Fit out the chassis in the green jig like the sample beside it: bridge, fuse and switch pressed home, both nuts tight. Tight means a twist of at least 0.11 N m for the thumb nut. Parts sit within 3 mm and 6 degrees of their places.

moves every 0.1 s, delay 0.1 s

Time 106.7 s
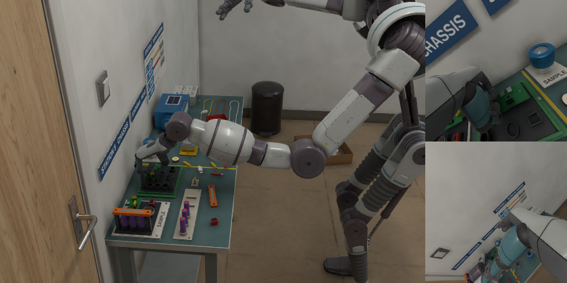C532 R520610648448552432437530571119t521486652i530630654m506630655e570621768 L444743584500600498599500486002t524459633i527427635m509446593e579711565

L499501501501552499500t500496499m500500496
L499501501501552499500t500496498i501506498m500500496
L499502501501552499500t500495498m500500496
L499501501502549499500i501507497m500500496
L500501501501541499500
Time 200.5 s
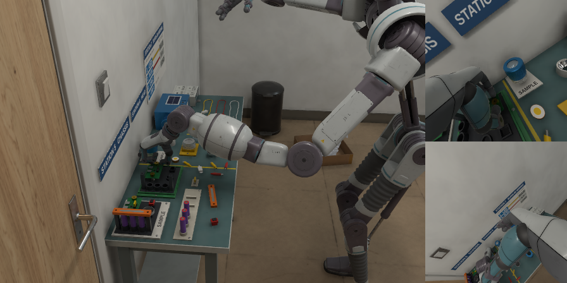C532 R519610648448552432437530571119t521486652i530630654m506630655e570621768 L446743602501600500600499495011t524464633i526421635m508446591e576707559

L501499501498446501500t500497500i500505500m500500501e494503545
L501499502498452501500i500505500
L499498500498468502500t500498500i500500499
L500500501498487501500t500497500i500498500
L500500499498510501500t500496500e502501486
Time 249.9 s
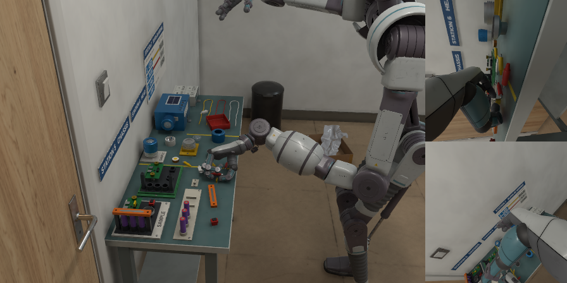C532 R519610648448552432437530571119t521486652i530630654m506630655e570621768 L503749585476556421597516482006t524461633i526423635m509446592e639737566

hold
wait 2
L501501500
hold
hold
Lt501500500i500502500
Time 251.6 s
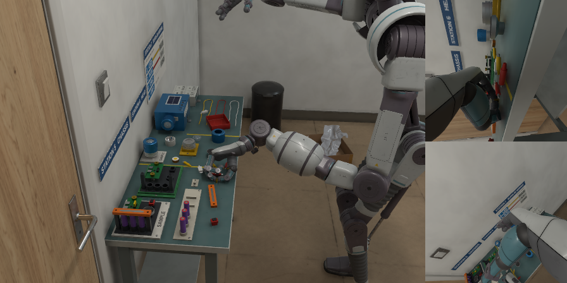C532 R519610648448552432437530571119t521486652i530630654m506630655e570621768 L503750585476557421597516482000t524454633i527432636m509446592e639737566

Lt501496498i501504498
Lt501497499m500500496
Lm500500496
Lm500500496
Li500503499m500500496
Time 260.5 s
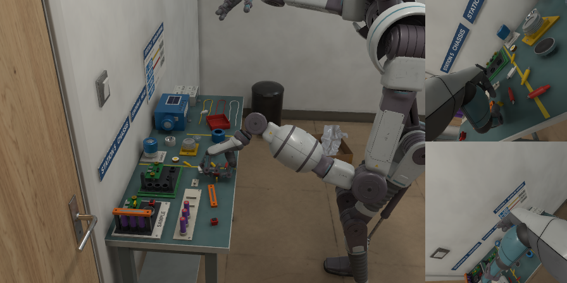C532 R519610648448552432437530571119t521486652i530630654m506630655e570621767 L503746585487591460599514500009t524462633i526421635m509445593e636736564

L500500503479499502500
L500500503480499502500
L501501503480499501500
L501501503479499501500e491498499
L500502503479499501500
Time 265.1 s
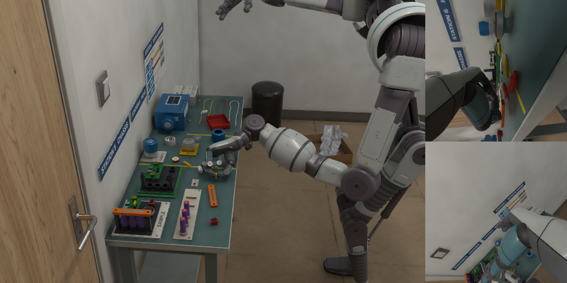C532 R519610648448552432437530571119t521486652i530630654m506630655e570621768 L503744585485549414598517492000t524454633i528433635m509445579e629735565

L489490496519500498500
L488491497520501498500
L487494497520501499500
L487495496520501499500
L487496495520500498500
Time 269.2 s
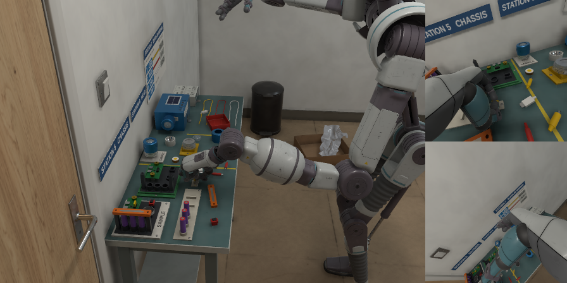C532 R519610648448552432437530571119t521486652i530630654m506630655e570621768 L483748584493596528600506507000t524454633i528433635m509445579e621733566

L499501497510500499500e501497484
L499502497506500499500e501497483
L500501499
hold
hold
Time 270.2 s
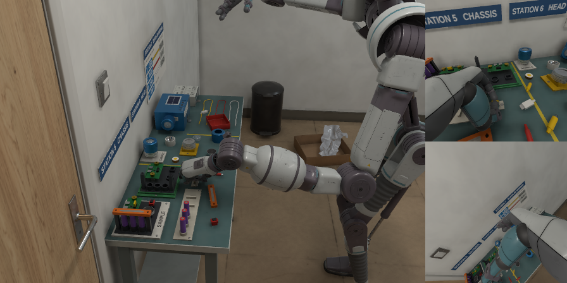C532 R519610648448552432437530571119t521486652i530630654m506630655e570621768 L483748584494591542600503508000t524454633i528433635m509445579e622732560

Lt501500500i500499500m500500499
Lt501501500m500500499
Lt500501499i500499499
Lt500501500i500499500
Lt500503500i500497500
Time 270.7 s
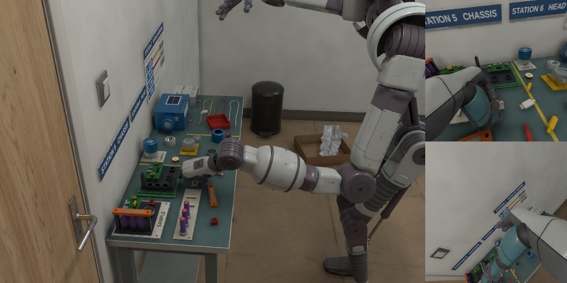C532 R519610648448552432437530571119t521486652i530630654m506630655e570621768 L483749584494591542600503508000t524456633i527431635m509445578e622732560

Lt500507500i499491500m500501504
Lm500502508
Lt500503500i499495500m500501511
hold
Lt500499500m500499506
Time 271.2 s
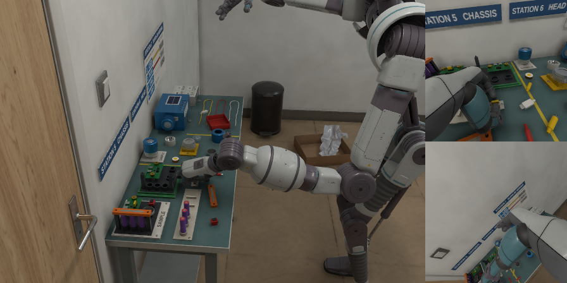C532 R519610648448552432437530571119t521486652i530630654m506630655e570621768 L483749584494591542600503508007t524462633i527423635m509447586e622732560

hold
L500500501497500501500
L500500501492500501500
L500500501487500502500
L500499501483500502500
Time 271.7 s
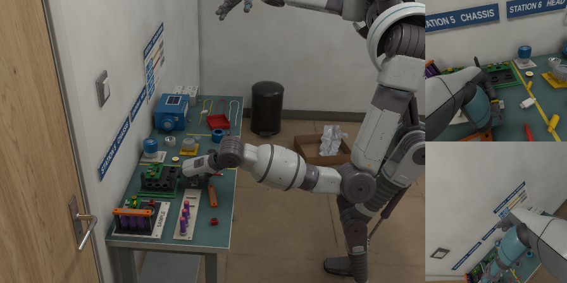C532 R519610648448552432437530571119t521486652i530630654m506630655e570621768 L483749584493593536600504507006t524461633i526423635m509446592e622732560

L501499502481500502500
L500498502481500502500
L500499501482500502500
L500500501485500502500
L500500501491501501500
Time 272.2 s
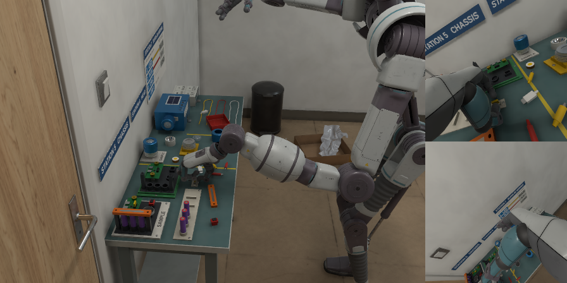C532 R519610648448552432437530571119t521486652i530630654m506630655e570621767 L483749583490599505599510505006t524461633i526423635m509446592e621732560

hold
L500499499499500500500m500500501
hold
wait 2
L500501500
Lt500499500i500502500
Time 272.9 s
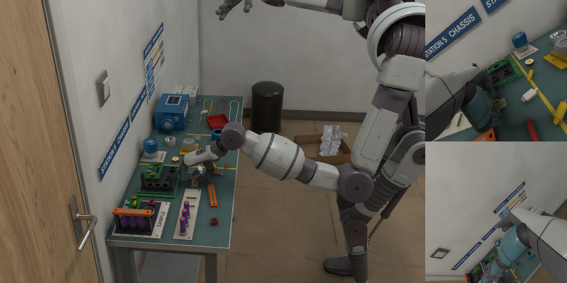C532 R519610648448552432437530571119t521486652i530630654m506630655e570621768 L483749583489599500599511504006t524461633i526423635m509446593e621732560

Lt500495500i501505500
L499500500
Li501505500
Lt500497500i500505500
Li500505500
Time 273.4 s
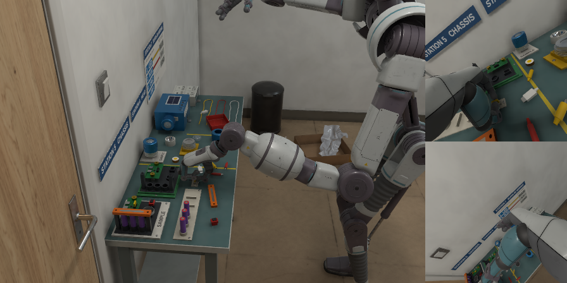C532 R519610648448552432437530571119t521486652i530630654m506630655e570621768 L483749583489599500599511504000t524456633i527428635m509446593e621732560

Lt500497500i500505500
Lt500501500i500501500
Lt500498499i500502499m500500499
Lt501495497i501504497m500501496
Lt501493497i501505497
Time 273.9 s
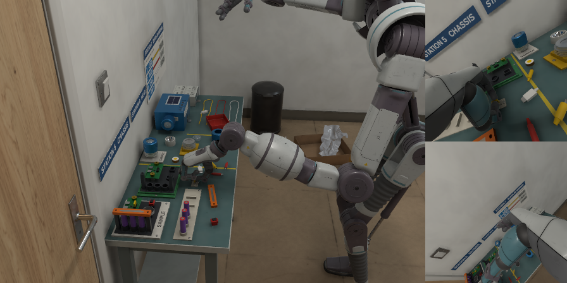C532 R519610648448552432437530571119t521486652i530630654m506630655e570621768 L483749583489599500599511504000t524455633i527432636m509446593e621732560

Li501505497m500500496
Lt501494497i501506497m500500496
Lm500500496
Lm500500496
Lm500500496
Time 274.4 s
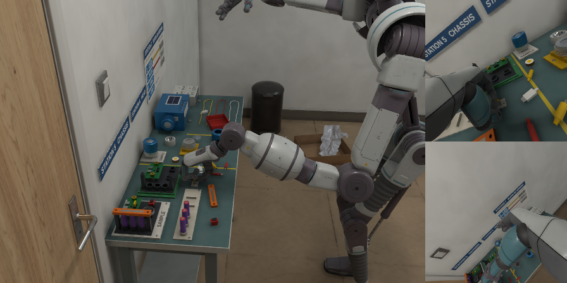C532 R519610648448552432437530571119t521486652i530630654m506630655e570621768 L483749583489599500599511504000t524454633i528433635m509446586e621732560

L500498500
L500495500m500500496
L500491500
L500488500
L495484502499500500500m500498498
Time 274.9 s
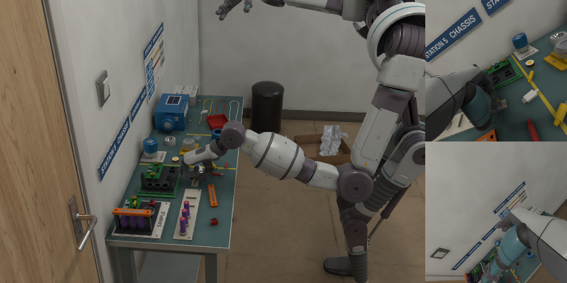C532 R519610648448552432437530571119t521486652i530630654m506630655e570621768 L483747583489599500599511504000t524454632i528433635m509446580e620732560

L487478505496500501500
L474473509493500501500
L461472513490500501500
L451476516489500500500
L447482518488500501500
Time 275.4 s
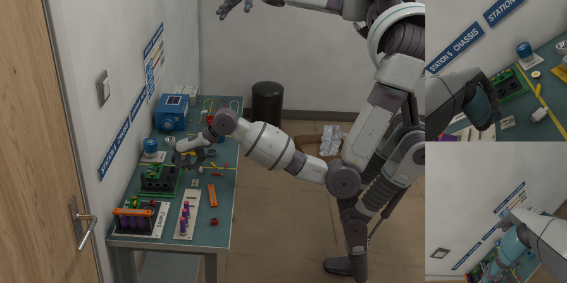C532 R520610648448552432437530571119t521486652i530630654m506630655e570621767 L476737585488599493599512504000t524454632i528433635m509444578e608728562

L448491518488500501500
L453501517489500502500
L465510513491500502500
L481517507
L494516502498500501500
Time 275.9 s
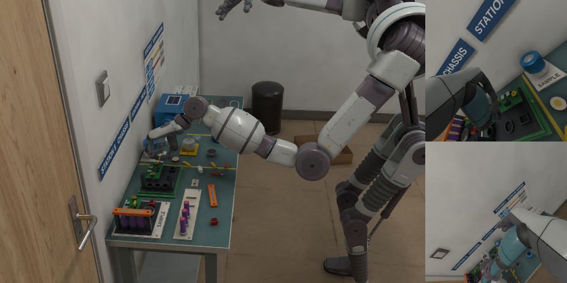C532 R519610648448552432437530572119t521486652i530630654m506630655e570621767 L449733592488595473599513502000t524454632i528433635m509444578e585717572

hold
L501502500
hold
hold
L500505500
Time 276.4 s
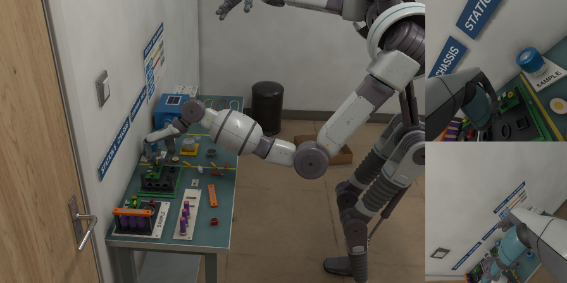C532 R519610648448552432437530571119t521486652i530630654m506630655e570621767 L448737592487595471599514501000t524454632i528433635m509444578e585717573

L500509500500501501500
L501511500
L500508500
L500505500
L500504500
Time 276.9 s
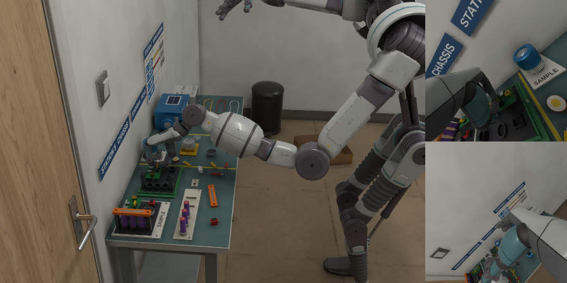C532 R519610648448552432437530571119t521486652i530630654m506630655e570621768 L448740593486595471599515500000t524454632i528433635m509444578e587718573

L501504500
hold
L500501500
hold
hold
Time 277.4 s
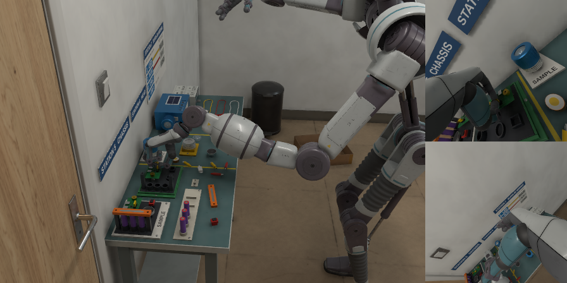C532 R519610648448552432437530571119t521486652i530630654m506630655e570621768 L448741593486595471599515500000t524454632i528433635m509444578e587719573

hold
L500501501
L500501501502500499500
L500501501504500499500
L500501500507500499500
L500501499510500499500
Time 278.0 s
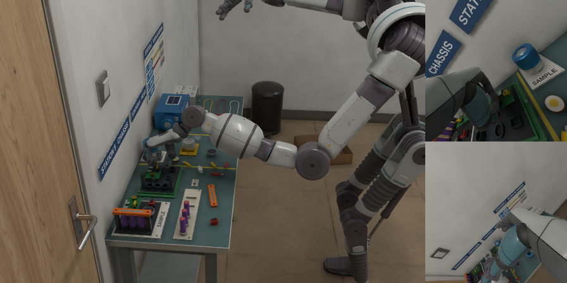C532 R519610648448552432437530571119t521486652i530630654m506630655e570621768 L448741593487596475599514501000t524454632i528433635m509444578e587718573

L500501498513500499500
L500502497514500499500
L500502497514500499500
L499502497510500499500
L499502498506500499500
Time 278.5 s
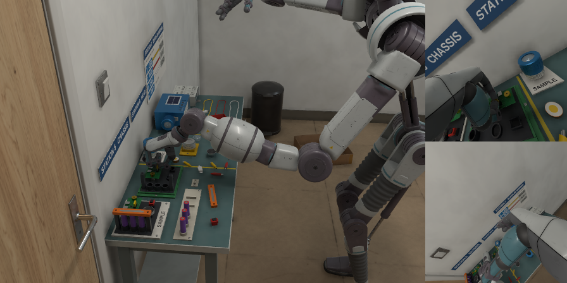C532 R519610648448552432437530571119t521486652i530630654m506630655e570621768 L448742593488599496599512504000t524454632i528433635m509444578e588719572

L500502499503500499500
hold
hold
L500501500t501495499i501505498
Lt501496499i501504498
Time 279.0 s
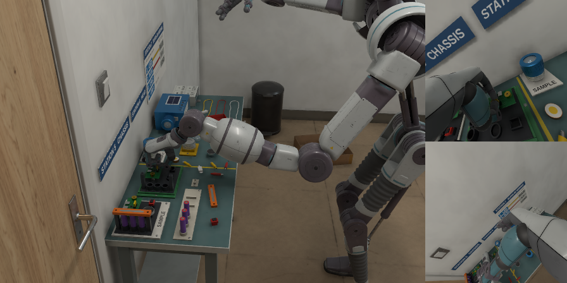C532 R519610648448552432437530571119t521486652i530630654m506630655e570621768 L448742593489599500599511504000t524454632i528433635m509444578e588719571

Lt501497500i501503499
hold
Lt501498500m500500501
Li500502499m500501502
Lm500501503
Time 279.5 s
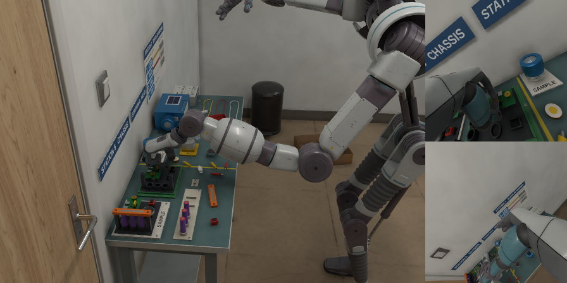C532 R519610648448552432437530571119t521486652i530630654m506630655e570621768 L448742593489599500599511504000t524454633i528433635m509444579e588719571

Lm500501503
Lt500499499m500500503
Lt500499500i500501500m500500501
Lt500499500i500501500m500500498
Lt500501500i500499500
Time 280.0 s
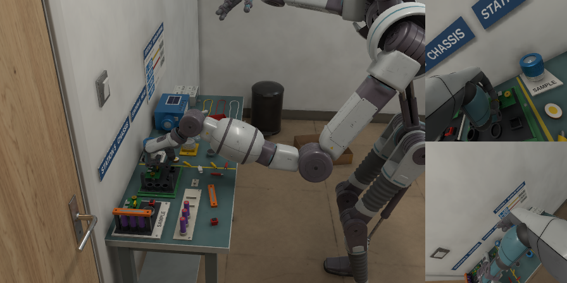C532 R519610648448552432437530571119t521486652i530630654m506630655e570621768 L448742593489599500599511504000t524454633i528433635m509445583e588719571

hold
Lt500501500i500499500
Lt500501500i500498500
Lt500505500i499494500m500500501
Li499493500m500500506
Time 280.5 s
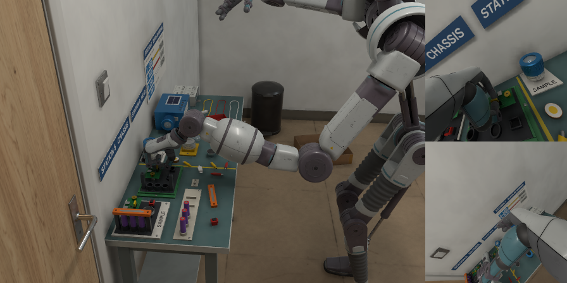C532 R519610648448552432437530571119t521486652i530630654m506630655e570621767 L448742593489599500599511504000t524456633i528430635m509445580e588719571

Lt500503500i499496500m500500507
Lt500500501m500500508
Lt500499500m499500506
Lm499500505
hold
